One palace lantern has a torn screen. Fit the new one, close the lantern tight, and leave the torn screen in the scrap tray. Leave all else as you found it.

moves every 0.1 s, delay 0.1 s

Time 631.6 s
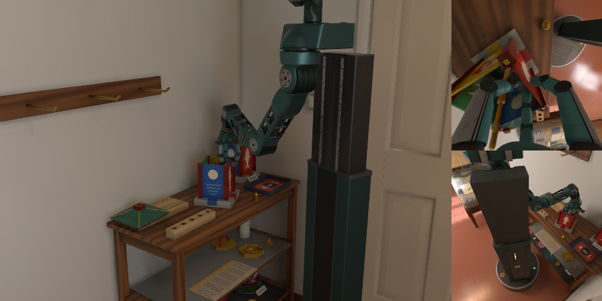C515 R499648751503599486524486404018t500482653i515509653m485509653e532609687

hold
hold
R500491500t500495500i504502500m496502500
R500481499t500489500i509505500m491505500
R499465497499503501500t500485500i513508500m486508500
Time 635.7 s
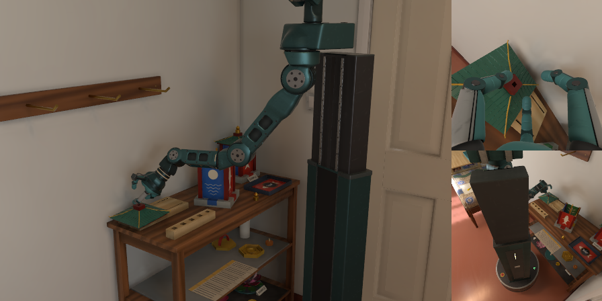C515 R408663695438562548529461587058t500463653i533519653m468519653e509610660

R496509503i498499500m502499500
R495515504
R497519504
R498518502500499500500
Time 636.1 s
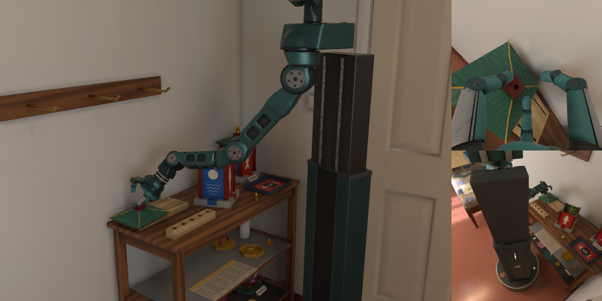C515 R406668697438562549529461587054t500465653i531518653m469518653e507608661

R499513501
R500507500
hold
R501500499500500499500
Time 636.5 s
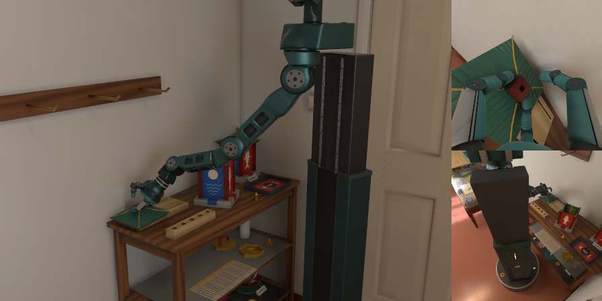C515 R406673697438562548529461587053t500465653i531518653m470517652e503605662

hold
R500500500
Rt500504500i497498500m503499500
Rt500506500i492495500m507496500
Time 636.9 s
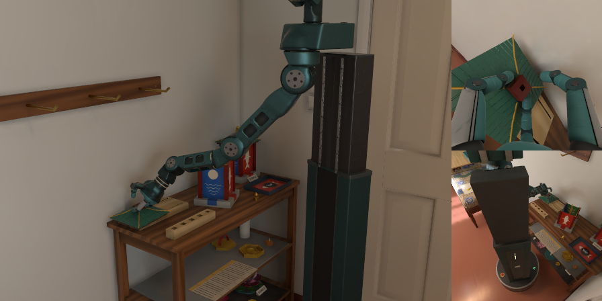C515 R406673697438562548528460587053t500465653i531518653m470517653e503605662

Rt500506500i490494500m509495500
Rt500506500i495497500m505497500
Rt500501500i496498500m504497500
Rt500506498i495497498m505497498
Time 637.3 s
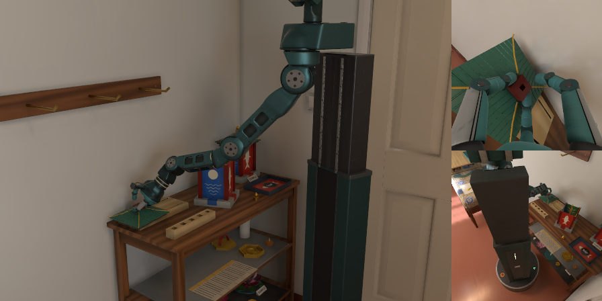C515 R406673697438562548528460587038t500471653i522513653m477513653e503605662

Rt500509497i491495496m509495496
Ri493496496m508496496
R500499500t500510497i494497498m509495497
R500495500t500509497
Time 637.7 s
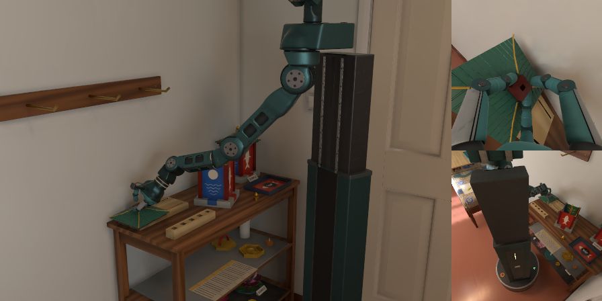C515 R406673697438562548528460587031t500472653i515509649m478513652e503605662

R500489500
R500481500m510494496
R500475500
R501477500i499499499m511494495
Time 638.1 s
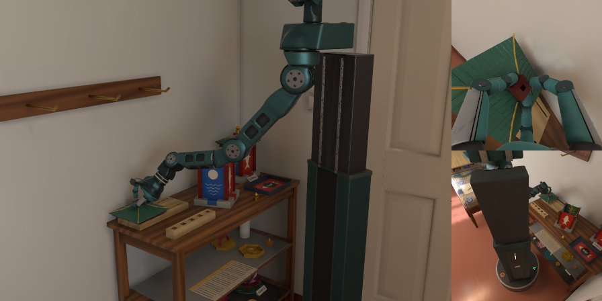C515 R406667697438562548528461587029t500473653i513507649m477513653e505607662

R501483500t500510496i497498498m513493494
R501492500t500512495i495497497m515492493
Rt500513495i495497497m516491492
Rt500515494i494497497m518490491
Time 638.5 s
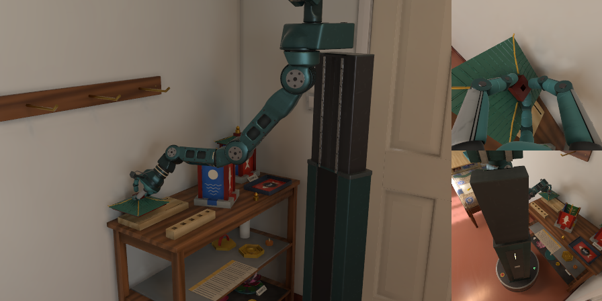C515 R406661697438562548528461587026t500473652i510506647m478513652e507609661

Rt500516494i495497497m520489490
R500498500
R504493502
R509485505t500515494m519490491
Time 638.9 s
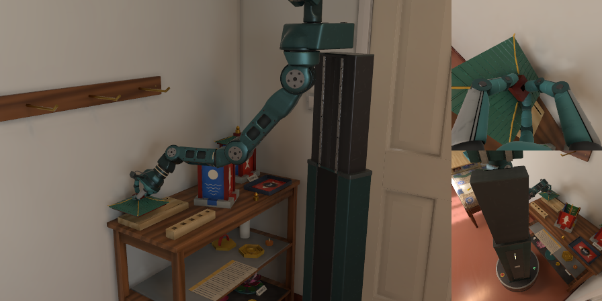C515 R406661697438562548528461587021t500474652i504503644m478513652e507609661

R518473511500501501500t500514494i501501501m518490491
R525463516t500513495i502501502m517491492
R531458519501503501500i503502502m517491492
R534456521502505501500m516492492
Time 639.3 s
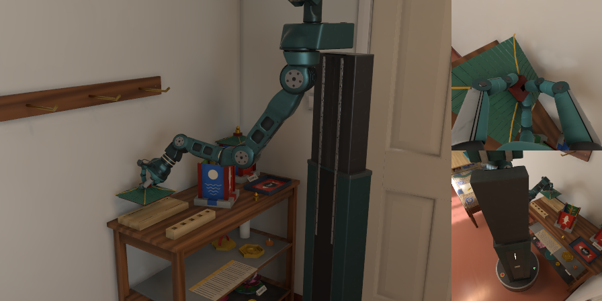C515 R414649702438562549529461587022t500474652i505503645m478513652e514613661

R536458524502508501500t500512496i502501501m516492493
R537461526503510501500m515492493
R539464527503514501500t500513495i500500499m517492492
R540467528503517501500m516492493
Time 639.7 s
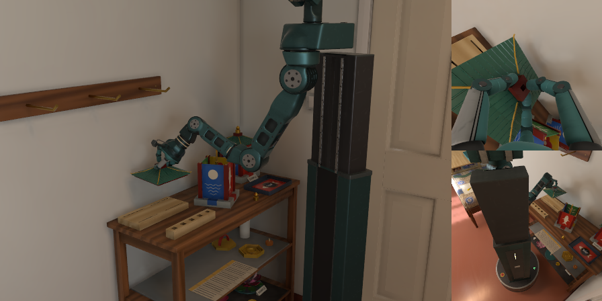C515 R430632712444559558540458582024t500473653i507504646m478513652e521616662

R541470529502520502500t500512495i501500500m515492493
R542471530502522503500
R542472531502523504500t500514494i499499500m518491491
R542474531501524504500t500515493i497498498m520490490
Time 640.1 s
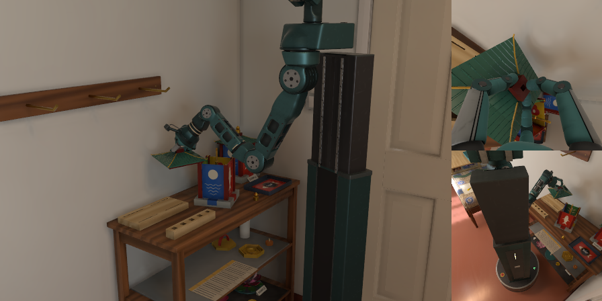C515 R448619725461555574563458565024t500473653i508504646m478513652e526618663

R542476532500525504500t500516494m520490490
R542478533500526504500m520490490
R542485537498527502500m520490490
R541492539496527501500m520490490
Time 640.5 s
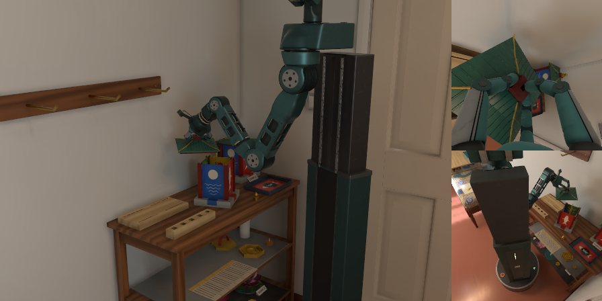C515 R467609739487554583585463538021t500474653i505503644m478513652e527617666

R539500539495526499500t500514494i501500501m519491491
R535505535494523497500i502501502m518492492
R523510524496515498500t500513495i503502502m517492492
R511512511498507499500m516493493
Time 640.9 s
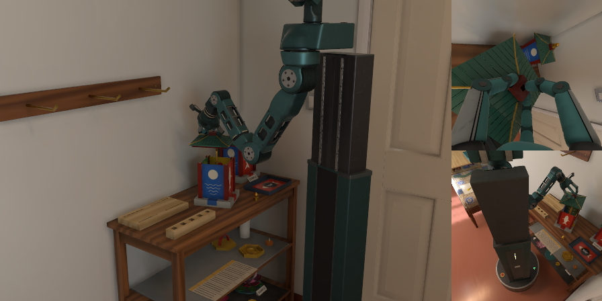C515 R484610754517561578592463509022t500474653i506503645m478513652e525613674

R504509502t500512495i502501501m516493493
Rm516493493
R500500499500500500500m517493492
Rt500514494i498499499m519492491
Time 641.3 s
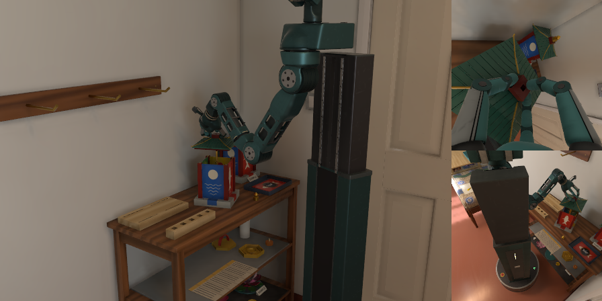C515 R486613756520561577592462506024t500473653i508504646m478513652e525613675

R499501500t500515494i497498498m520491490
R500505500m520491490
R501511499m520491491
R501518499m520491491
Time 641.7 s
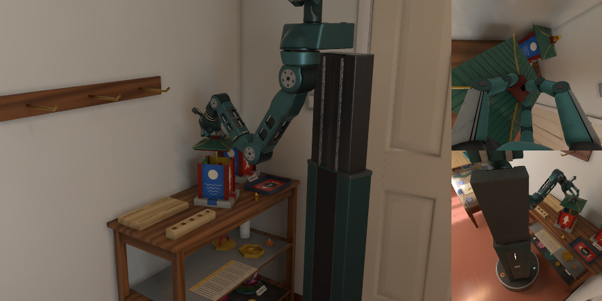C515 R486615756520561576592462506022t500474653i505503645m478513652e526614675

R500523499m520491491
R500525500m519491491
R500525500i501500500m519492491
R500521500t500514494i501500501m519492491
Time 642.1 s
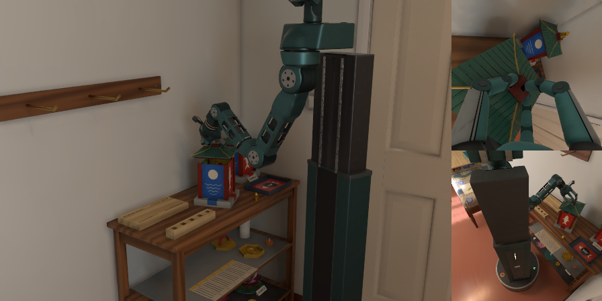C515 R486625756520561576592462506022t500474653i505503644m478513652e529616671

R500516499m519492491
R500511499m519492491
R500508499500499501500t500515494m519492491
R500504500i499500499m519492491
